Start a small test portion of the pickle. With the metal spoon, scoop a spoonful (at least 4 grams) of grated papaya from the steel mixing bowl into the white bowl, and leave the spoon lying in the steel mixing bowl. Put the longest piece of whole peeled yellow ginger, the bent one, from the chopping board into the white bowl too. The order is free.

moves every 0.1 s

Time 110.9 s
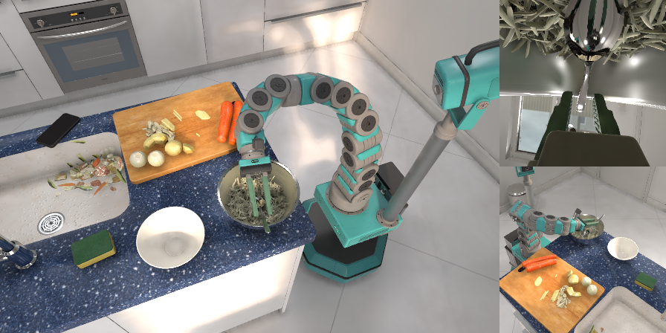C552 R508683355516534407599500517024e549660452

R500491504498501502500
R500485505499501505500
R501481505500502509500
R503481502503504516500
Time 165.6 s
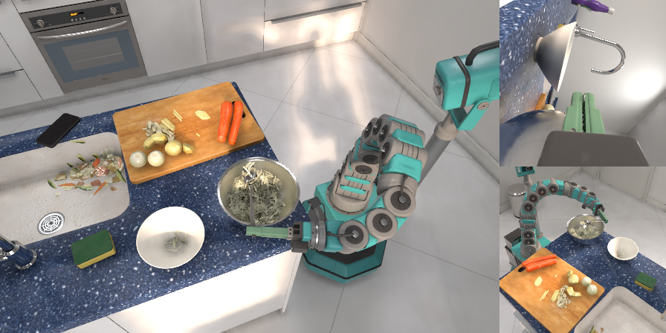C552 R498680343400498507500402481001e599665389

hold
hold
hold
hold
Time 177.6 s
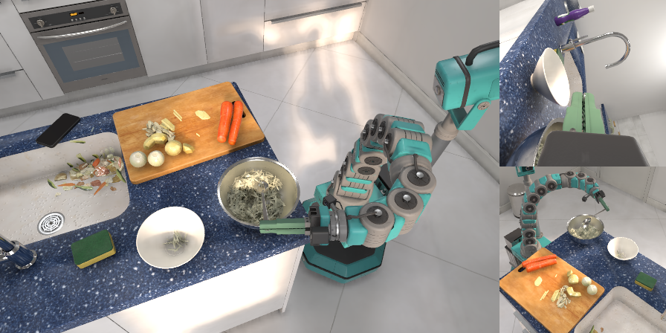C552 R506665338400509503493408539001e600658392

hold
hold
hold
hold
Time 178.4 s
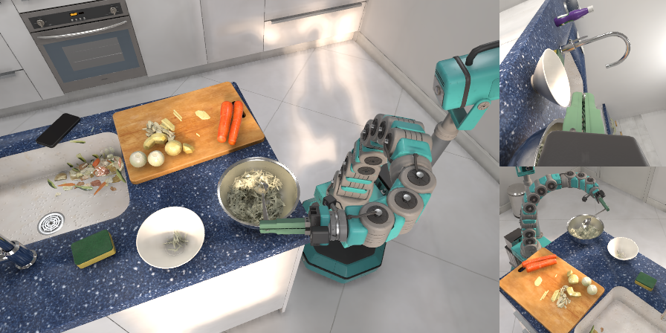C552 R506665338400509503493409542001e600658392

R501497501486500499500
R502497501481500499500
R502497502477500498500
R502498502475500498500
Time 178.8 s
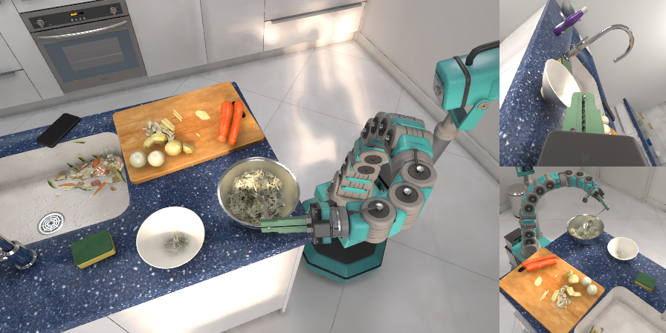C552 R506664338401512500491426567001e600657394

R502501504479500499500
R501506505485500499500
R500512506492500499500e498501506
R499516507
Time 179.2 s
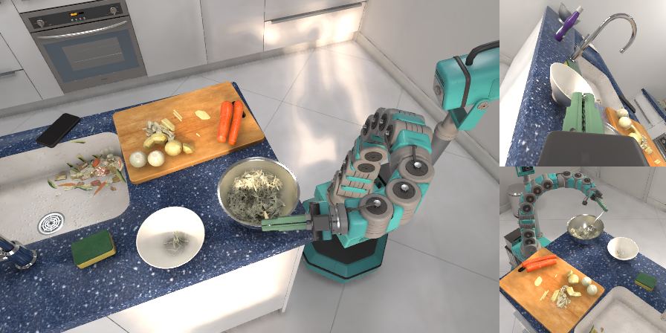C552 R507668340401512497491441580001e601656398

R499515507
R500512508501500500500
R500510508503501500500
R499508508504501500500
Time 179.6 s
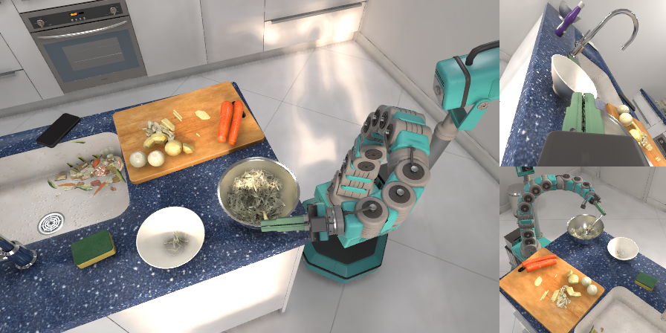C552 R507673343401512498491438578001e602657399

R499507507505500500500
R500506507505500500500
R500505507505500500500
R499505507505501500500
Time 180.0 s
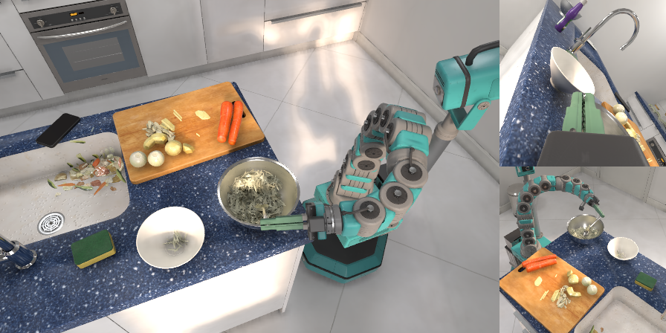C552 R506676345401511499491432573001e602658401

R499505507505501500500
R500504507504500500500
R500502508503500500500
R499501507502500499500
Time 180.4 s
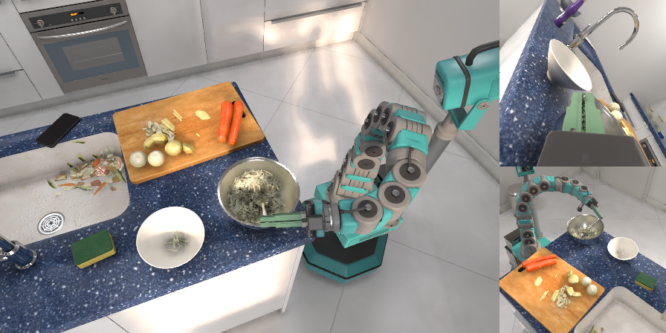C552 R506677348401511500492428569001e603658402

R499500506502500499500
R500500507502500500500
R500500507503500500500
R500499506503500499500
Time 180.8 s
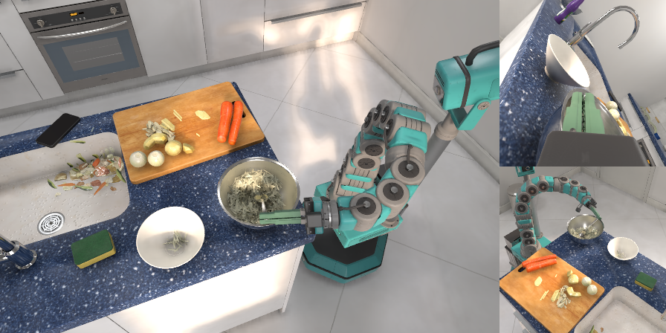C552 R506678351401512500491426566001e603658404

R500499505503499499500
R500499504503498499500
R500500504503498498500
R500500503503499498500
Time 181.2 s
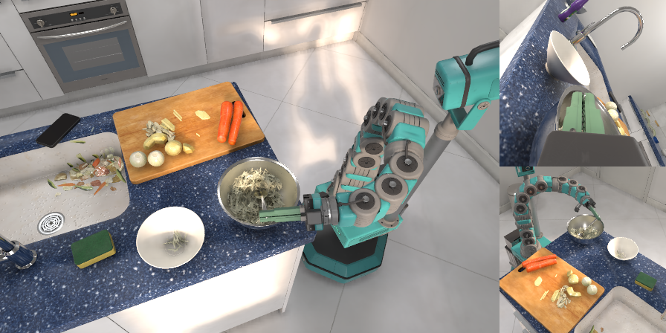C552 R506678352401514498488423563001e602657407

R500500503503499499500
R500500502503499499500
R500499502502499498500
R500499501502499498500
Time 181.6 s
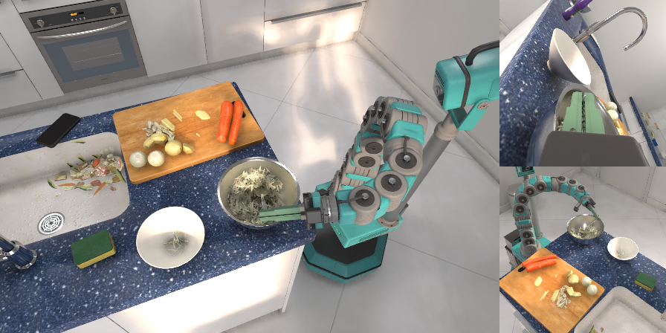C552 R506678352401516497486421560001e602657408

R500499502503498499500
R500499502503498499500
hold
hold
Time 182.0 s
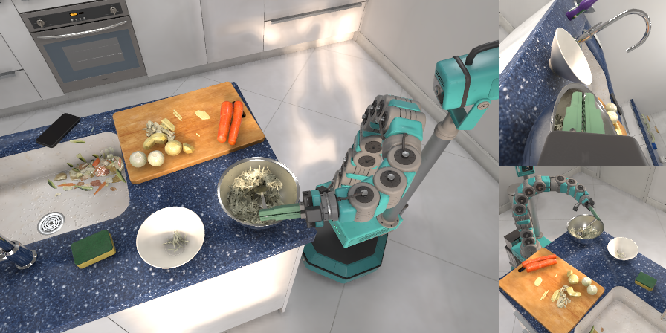C552 R506678353402517496483420558001e601656410

R500500500
hold
hold
hold
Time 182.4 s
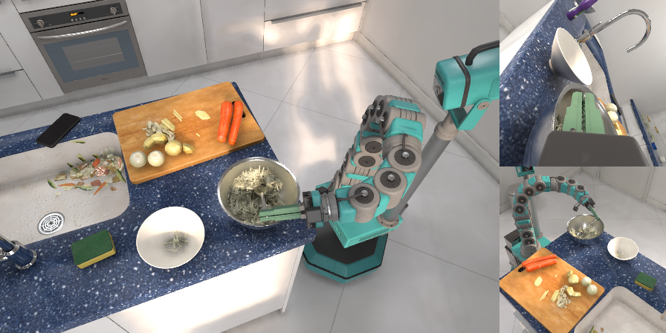C552 R506678352402517496484420558001e601656410

hold
R500499501501500499500
R500499501502500499500
R500499501503499500500
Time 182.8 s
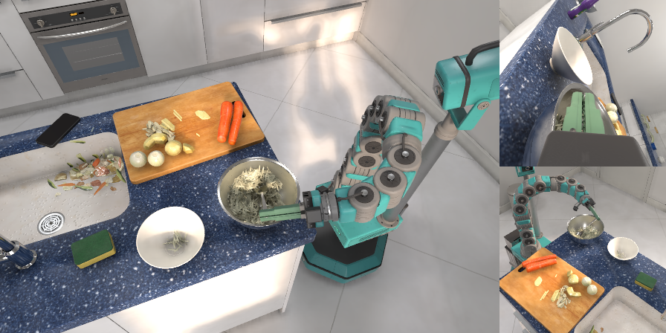C552 R506678352402518496483419556001e600656410

R500499501503499500500
R500499501502500500500
R500499500502500500500
R500499500503500500500e496500499
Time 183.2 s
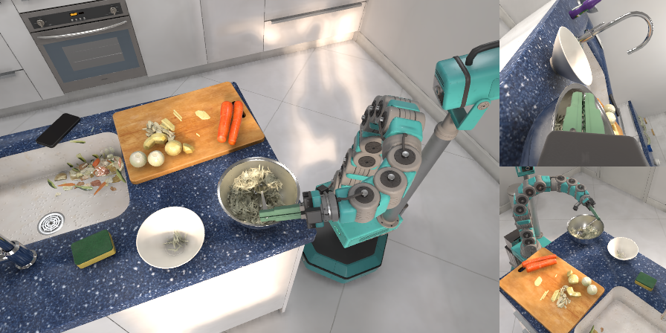C552 R506678352402518496482417553001e600656410

R500499501503500500500
R500499501503500500500
R500498501503500500500
R500499500503500501500
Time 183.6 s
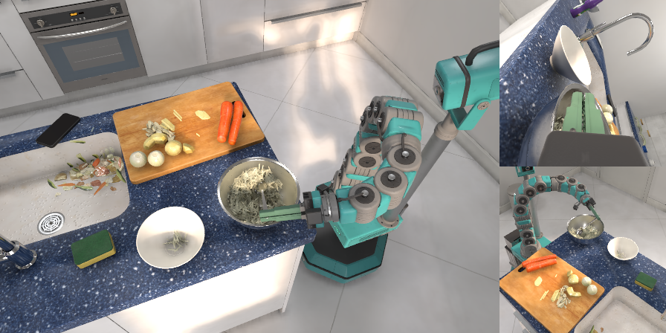C552 R506678352402519497482415550001e599656410

R500499500503500501500
R500499501503500500500
R500499501503500500500
R500499500503500500500
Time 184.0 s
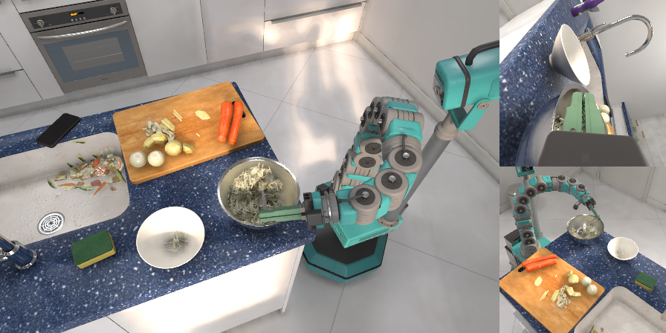C552 R506678352402518498483413546001e599656409

R500499499503500501500
R500499500503500501500
R500499500503500500500
R500499500504500500500
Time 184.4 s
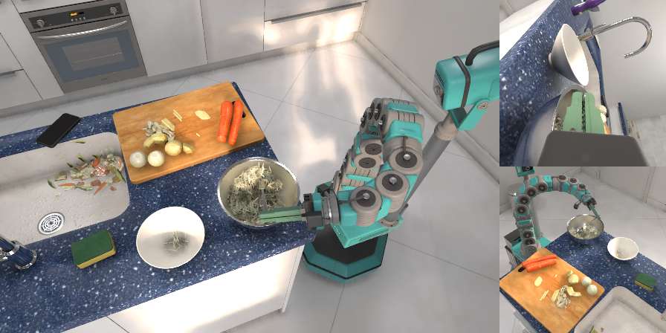C552 R506677351402518499483411542001e599656408

R500500499504500501500
R500500499505501502500
R500499499505501503500
R500499499505500503500
